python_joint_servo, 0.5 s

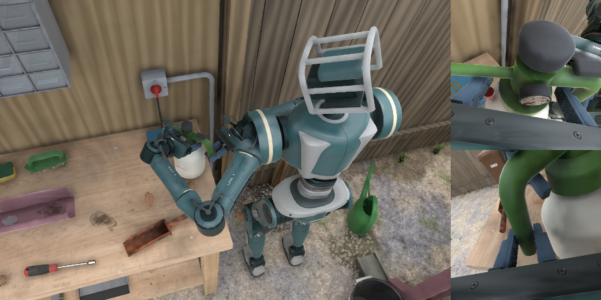R joints 54 -20 -89 92 -120 36 6, 138 363 154, -32 86 -39, 95 28 -16, 24. L joints 97 140 -98 119 -39 75 -81, 208 431 200, 53 -67 -52, -78 -62 0, 93. Torso joints 448. Camera -578 545 1260, 54 -18 -82, -27 -96 4
right.servo_j([0.942, -0.355, -1.560, 1.602, -2.095, 0.630, 0.102])
right.gripper.move(0.024)
left.servo_j([1.688, 2.448, -1.707, 2.070, -0.678, 1.313, -1.421])
left.gripper.move(0.093)
torso.move(0.448)

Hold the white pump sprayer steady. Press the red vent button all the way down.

right.gripper.move(0.060)
left.servo_j([1.689, 2.450, -1.708, 2.068, -0.678, 1.315, -1.424])
left.gripper.move(0.031)
